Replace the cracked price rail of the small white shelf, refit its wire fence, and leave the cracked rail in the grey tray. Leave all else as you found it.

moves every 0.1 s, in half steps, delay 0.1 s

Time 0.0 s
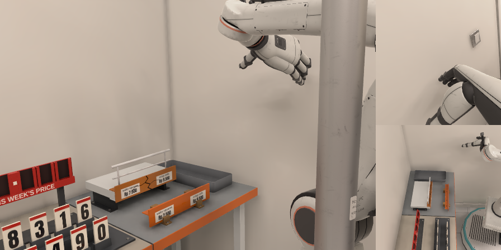C511 R562509529498547588600508498136t521485675i530648677m506649678r482650673l460647646e584497384

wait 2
Ri501500500m501500500r500485502l500497502
Ri503500500m502500500r501441491l502469509
Rm503500500r502417458l509424494
Ri502501500r503433425l510416454
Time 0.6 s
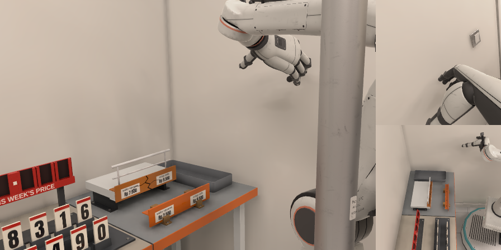C511 R562509529498547588600508498136t521485675i532648677m507649678r483604669l462623654e584497384

Rr502472437l506449436
Rr501496469l501488453
Rr501500493l500502480
Ri501499500r500500497l501502492
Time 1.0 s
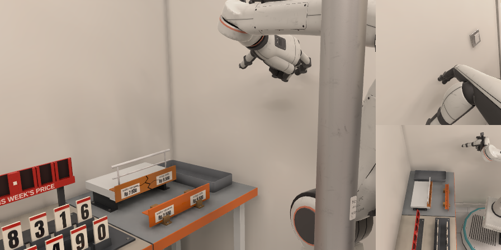C511 R562509529498547588600508498136t521484675i533648677m509649678r485557596l469554590e584497384

R494500505500496497500t500506502i501494501m500494500r500500498
R483500511500492494500t500511501i500490500m500488500
R470498523499484490500t500511501i500494499m500488500
R456498532498476486500t500511500i500496498m500488500
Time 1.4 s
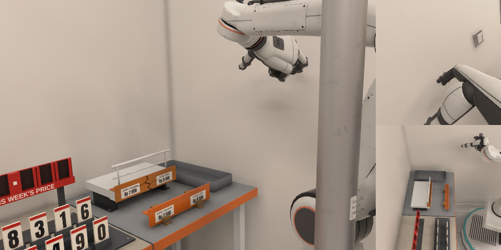C511 R558509532494548588600504504120t522495677i533635679m509638678r486557594l470556585e583496385

R446500535500470482500t500511500i500493499m500488500
R442502533500468479500t500511500i500489500m500488500
R439504530500468479500t500511500i500489500m500488500
R438508523502466480500t500511500i500488500m500488500
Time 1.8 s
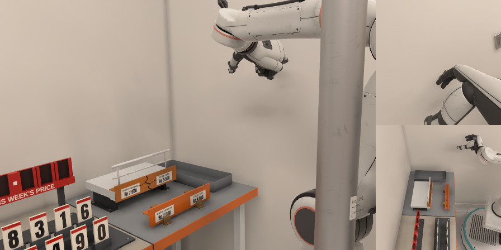C511 R545510539483550585596489526093t522509677i533624678m509623678r486557594l470556585e583495388

R440514516502466480500t500510500i500489500m500488500
R441516511502466480500t500509500i500489500m500488500
R443522504502466480500t500509500i500488500m500488500
R443526498502466480500t500509500i500488500m500488500
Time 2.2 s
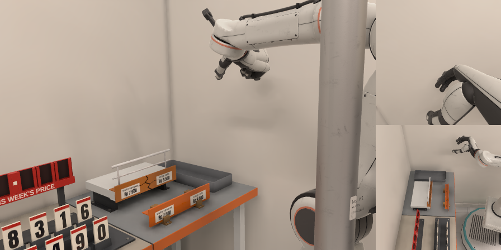C511 R531514541471554579583474549065t522521677i533609678m509606678r486557594l470556585e583496387

R446528495502466480500t500510500i500488500m500488500
R446530495500466482500t500510500i500487500m500494500
R448532497499468480500t500510500i500494500m500495500
R446532498496468480500t500506500i500499500m500499500
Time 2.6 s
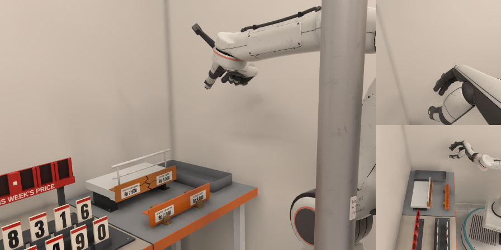C511 R520520540462558572567464565042t522532677i533595678m509596678r486557594l470556585e584496386

R448532500495468478500t500509498i500494499m500493498r500500498l500500498
R449532501495468478500t500502500i500497500m500498500r500501500l500499500
R446532501493468477500t500503500i500498500m500499500l501500500
R446532501493468477500t501515496i499494498m500494498r500501498l501500498
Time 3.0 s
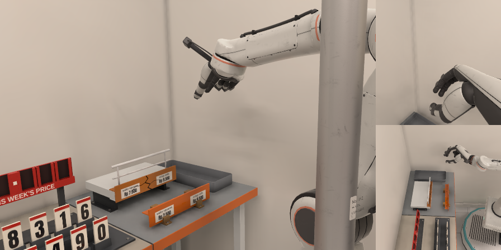C511 R508528540458568560544457579031t522539676i533591678m509591677r486557593l470555584e583495388

R447534503495470478500t500502500i500501500m500501500r500500501l500500501
R447534503495470478500m500502501r500499501l500500501
R446536501495468478500
R448536500495468478500
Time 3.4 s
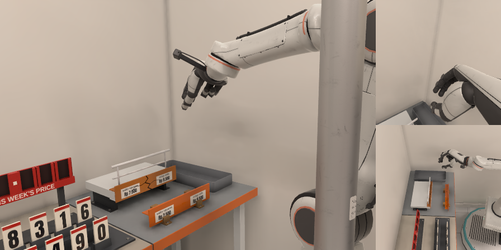C511 R495537539459579546513455588029t522542676i533592678m509592678r486557594l470555585e578492395

R450534500494468481500
R455532499496470483500
R457532499496472483500
R456536498496472483500
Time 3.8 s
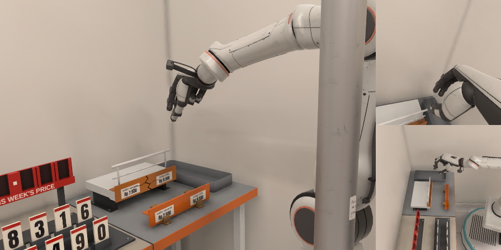C511 R486544539462585536490458590029t521541676i533592678m509592678r486557594l470555585e574491400

R455536499496470483500
R453538497496470483500
R455538496496470483500
R454542495497468481500
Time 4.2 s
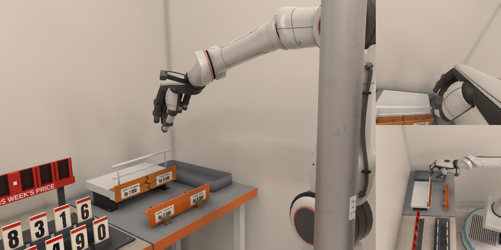C511 R477553538469592525465464587029t521541676i533592678m509592678r486557594l470555585e569490408

R451544494496468480500
R452544493496468480500
R455544493494468481500
R461540494496472485500
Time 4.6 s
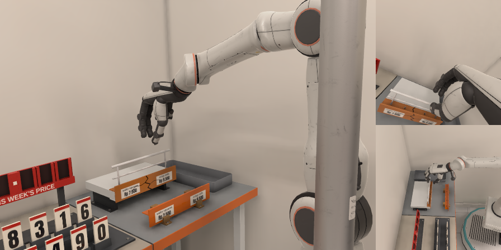C511 R466564536481597516438476575029t521541676i533592678m509592678r486557594l470555585e560490421

R468532496497476487500
R478522495498482491500
R489510496499490496500
R497502497
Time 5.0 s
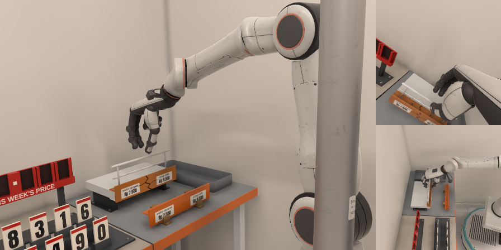C511 R461570535487599512427483566029t521541676i533592678m509592678r486557594l470555585e556491427

hold
R502500499
hold
hold
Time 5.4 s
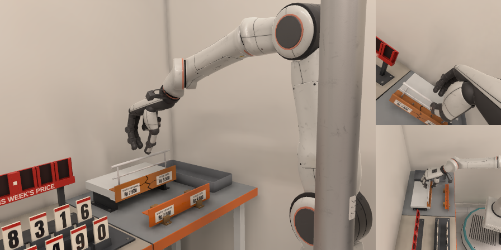C511 R461570535487598512427483566029t521541676i533592678m509592678r486557594l470555585e555491427

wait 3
R504496499
hold
hold
R502498499
hold
Rt500502500i500498500m500498500
R500508500i500499500m500499500
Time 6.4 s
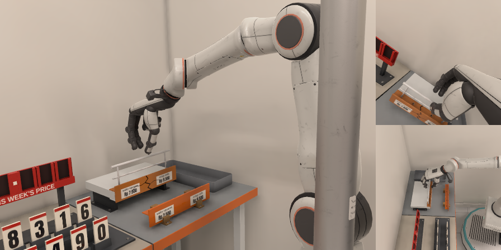C511 R461570535487598512427483566029t521542676i533592678m509592678r486557594l470555585e556491427

R501522502t501510498i500495499m500495499r500501498l500500498
R500532503t500503500i500496500m500496500r500501500l501500500
R500532503t500506499i500496499m500496499r500500499l501500499
R500526503t499497501i500500501m500500501r500500501l500500501
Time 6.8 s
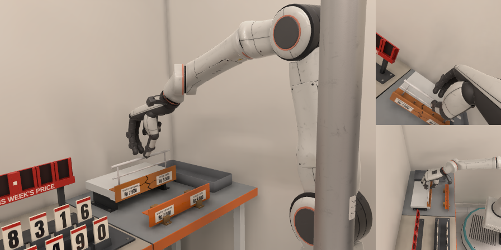C511 R460576536487599511427483566018t522548676i533587678m509587677r486557593l470555584e554491429

R501516502t500503499i500498499m500498499r500500499l500500499
R503508500t501512496i499494498m500493497r500501496l500501497
R502502499t500498501i500501500m500501500r500500501l500500501
Ri501503501
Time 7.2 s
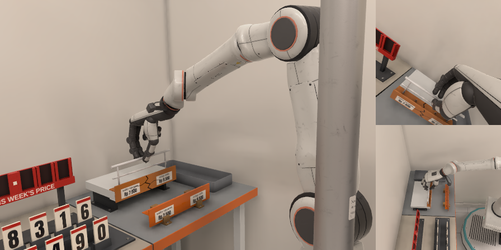C511 R460579536487598512427483566008t522554674i533584677m509583676r486558591l469556582e554491430

Rt499493502i501503501m500502502
Rt500503501i500497501m500497501
Rt500505500m500496500l501500500
Rt500505500i500495500m500495500
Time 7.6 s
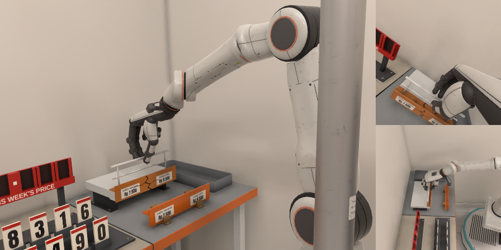C511 R460579536487598512427483566014t522549677i534585678m509584678r486557594l469555585e554491430

Rt500505500i500494500m500495500
Ri500494500m500495500
Rt500502500i500494500m500498500
Rt500505498i499497499m500498499r500500499
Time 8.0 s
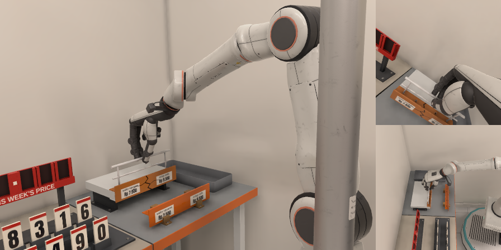C511 R460578536487598512427482566005t522553677i534579679m509579678r486557594l470555585e554491430

Rt501516495i498494497m500494497r500500496l500501497
Rt502525490i497489495m499489494l501500496
Rt503527489i497487495m499488494r500500496l501501496
Rt503527490i497486495m499487494r500500496l501501496
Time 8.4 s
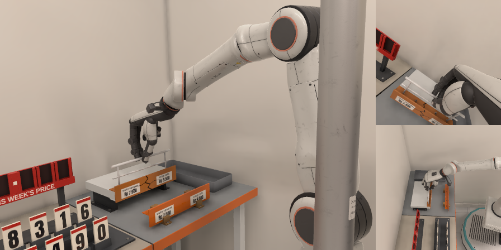C511 R460579536487598512427483566002t521555676i533579678m509579678r486557590l470556582e554491430

Rt503526490r500500496
Rr500501496l500501497
Rr500501496l500501497
R502496499
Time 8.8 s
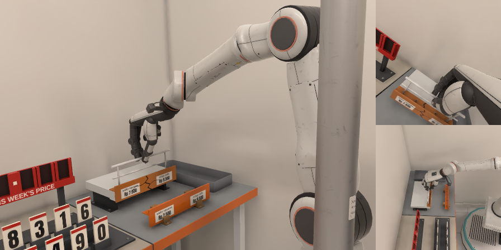C511 R460579536487598512427483566002t521555676i533578678m509578678r486558585l470558577e554491430

R502484499r499501496l500501497
R502468499
R503456500502500499500r499501497l500501497
R502450499
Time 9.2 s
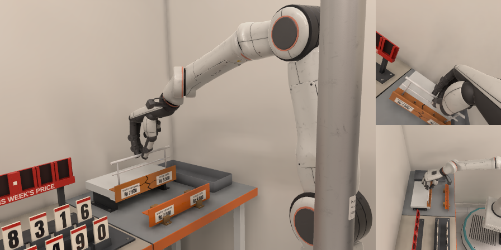C511 R460573536487598512427482566002t521555676i533578678m509578678r486559581l469559573e555491429

R502460499r500502499
R502474499
R502490499
R502494499
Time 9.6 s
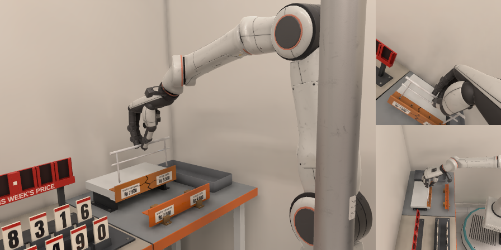C511 R460567536488598512427483566002t521555676i533578678m509578678r486560580l469559572e555491428

hold
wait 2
R491498511503500503500
R475496523502500506500
R457496539505498509500
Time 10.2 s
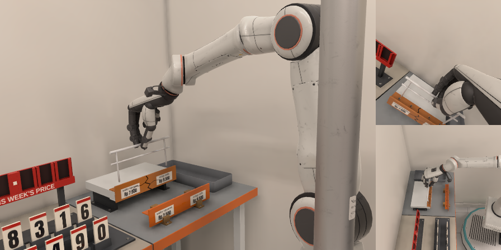C511 R458567538486598513427481566002t521555676i533578678m509578678r486560580l469559572e554491430

R445496552509498511500
R434498561510500512500
R431502564510500512500
R432512562509500511500
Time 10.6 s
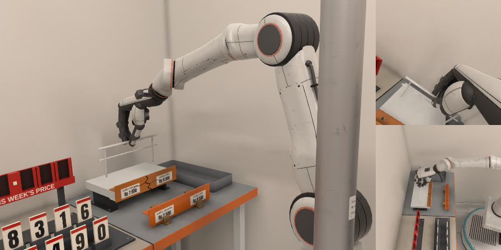C511 R447567548480597517428474564002t521555676i533578678m509578678r486560580l469559572e547494438

R440524559508500509500
R463550537
R482572515503502503500
R495574504500502500500
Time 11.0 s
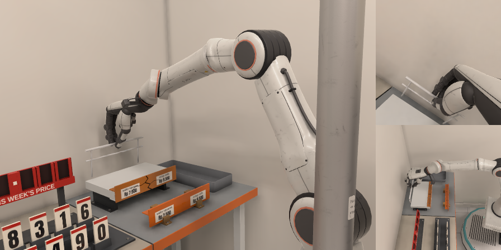C511 R434576560476595520429469563002t521555676i533578678m509578678r486560580l469559572e537502450

R498562501
R500542500500500500500
R502524499
R502506499500500500500
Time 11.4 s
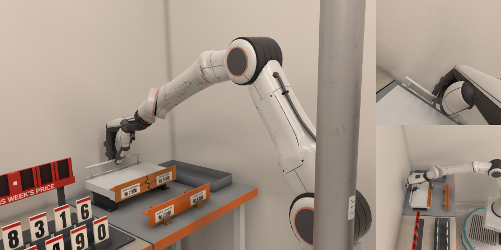C511 R433588561477595520429470563002t521555676i533578678m509578678r486560580l469559572e535504453

hold
hold
hold
hold
R504504499
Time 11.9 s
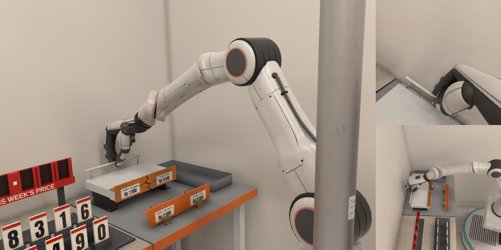C511 R433589561477595520429470563002t521555676i533578678m509578678r486560580l469559572e535504453

R506512498
R504514499
R503508497
R503504497
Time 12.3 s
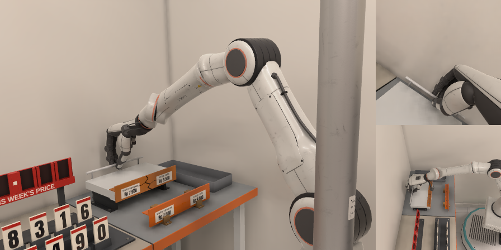C511 R433591561477595520429469563002t522555676i533578678m509578678r486560580l469559572e535504453

Rt502520493i498490496m499491496r500501499
Rt500507498i500496499m500497499r500500499
Rt500499500i500501500m500501500r500499500
Rt500499500i500501500m500501500r500500501
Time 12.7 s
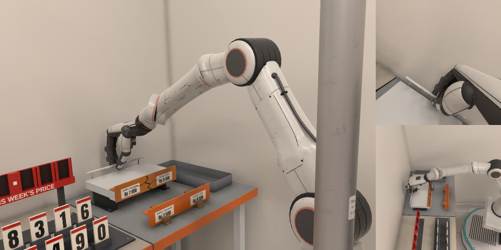C511 R434591560477595520429469563003t521555676i533579679m509579678r486560579l469559572e535504453

Rt500498500i499502500m500502500
Rt500498500i500503500m500502500
Rt500495500i500506500m500505500r500499502l500499502
Rt500494500i500504500r500497504
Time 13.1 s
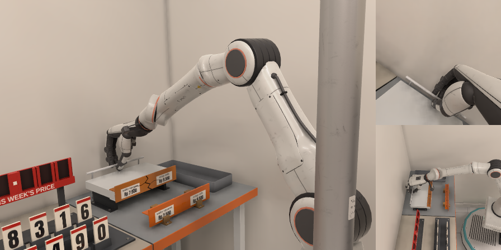C511 R434592560477595520429470563010t521552676i533583678m509582678r486560581l469559573e535504454

Rt500494500i500502500r500497509l500499506
Rt500495501l501499504
Rt500495501r500500506l501498508
Rr500500503
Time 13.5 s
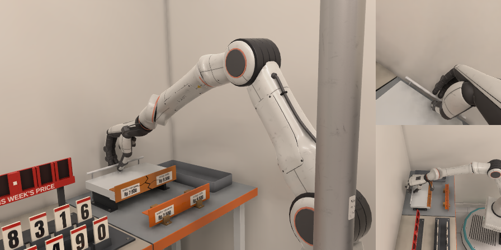C511 R434592560477595520429470563016t521548676i533585679m509585678r486557590l469557579e535504454

Rr500500503l501498504
Rr500500503l501500502
hold
Rt500493501i501503500m500503500l500500501
R505488496
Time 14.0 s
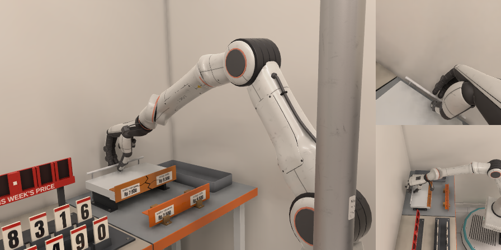C511 R434592560477595520429470563016t521547676i533585679m509585678r486557594l470556584e535504454

R509474492t500493501
R515456487t500498500
R524448479499500498500t500503500
R543462461495500494500
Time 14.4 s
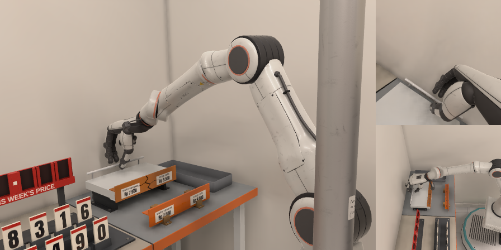C511 R436586558477595520429470563026t521541677i534588679m509588678r486557594l470555585e538501449

R561482446491500489500t500503500
R571496438488500486500
R574500435488500486500
R571502438488502486500
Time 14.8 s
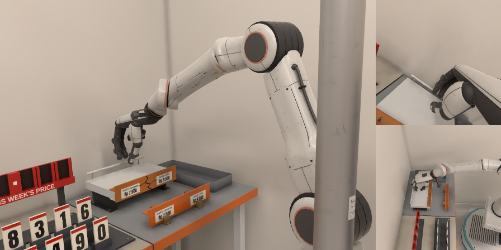C511 R447582548483597515427477565022t521544677i534588679m509588678r486557594l470555585e544496442

R567502440488502486500
R555510451490500488500
R540516464491498489500
R522520479
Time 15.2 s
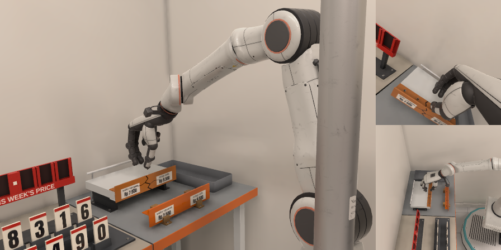C511 R461583536491599509427487567022t521545677i534588679m509588678r486557594l470555585e552492432

R509516492497500497500
hold
hold
hold
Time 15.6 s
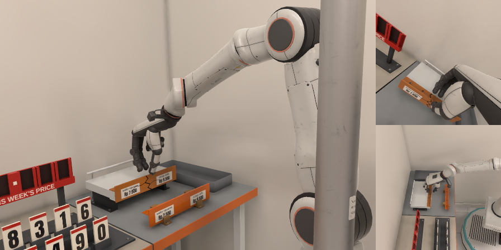C511 R464587533493600506426491567022t521545677i534588679m509588678r486557594l470555585e553492431

hold
hold
R502512499t500503499i500497499m500499499
R502524499t500507498i499495499m500497499r499500498l500501498
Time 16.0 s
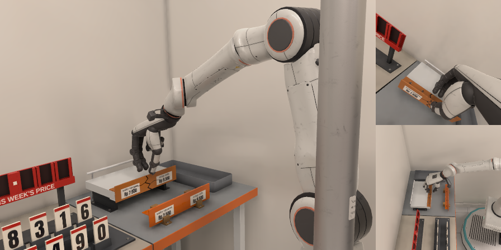C511 R464587533494600506426491567022t521545677i534588678m509588678r486557594l470555585e553492431

R502526499t500503500i499498500m500499500r499500500l501500500
R502518499t500506498i499497499m500497499r500500498l501500498
R502510499t500497501i500502500m500500501r500500501l500500501
Rl500500501
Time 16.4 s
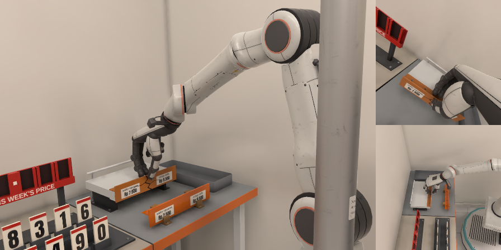C511 R464592533494600506426491567012t522551675i533584677m509585677r486557593l470556583e552492433

Ri501502501
Rt500501500i501498500m500497500
Rt500505500i500495500m500494500
Rt500505500i500495500
